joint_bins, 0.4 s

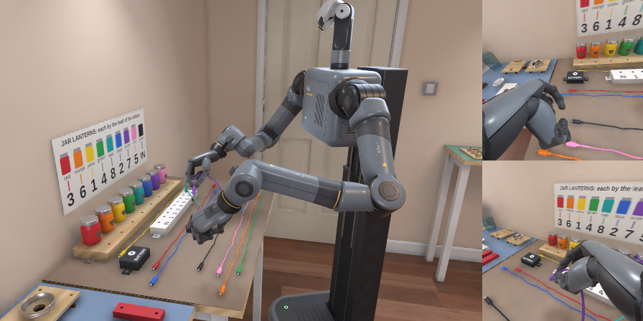R joints 23 28 -52 111 -1 -61 94, 555 40 171, 19 55 -81, 97 -21 8, 0, tips 25 43 122, 25 62 123, 6 44 75, -13 40 67. L joints 0 43 -5 111 48 -67 33, 540 308 126, -7 -40 -91, -99 -11 13, 8, tips 17 -29 108, 25 -63 109, 6 -44 75, -13 -40 67. Torso joints 733. Base. Camera 597 1139 617, -17 -93 -31, -98 17 1

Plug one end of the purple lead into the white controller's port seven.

139 166 140 142 165 100 97 0 128 128 128 128 128 128 128 128 128 128 128 128 108 147 129 119 110 156 92 21 128 128 128 128 128 128 128 128 128 128 128 128 128 128 128 128
